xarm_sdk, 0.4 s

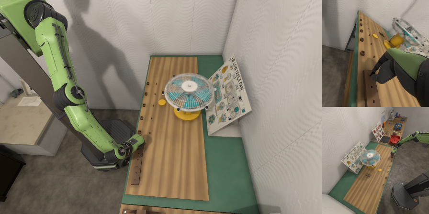R 41 -599 50, 12 -1 -99, 98 17 12, 0, tips 13 36 124, 18 57 126, 6 43 69, -10 40 61. Base. Camera -119 -984 887, 41 45 -79, 67 -74 -7
arm.set_servo_cartesian([40.9, -598.9, 49.6, 173.1, 1.7, 99.7])
arm.set_gripper_position(0)
arm.move_thumb(13.2, 36.0, 124.1)
arm.move_index(17.7, 57.0, 126.0)
arm.move_middle(6.3, 43.5, 68.6)
arm.move_ring(-9.9, 40.3, 60.9)
base.move(0.0, 0.0, 0.0)

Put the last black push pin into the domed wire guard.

arm.set_servo_cartesian([41.4, -598.8, 64.7, 173.3, 1.6, 104.4])
arm.move_thumb(18.4, 53.2, 118.1)
arm.move_index(19.6, 39.5, 118.9)
arm.move_middle(6.3, 43.5, 64.7)
arm.move_ring(-9.9, 41.3, 57.3)
base.move(-0.1, 0.0, 0.0)
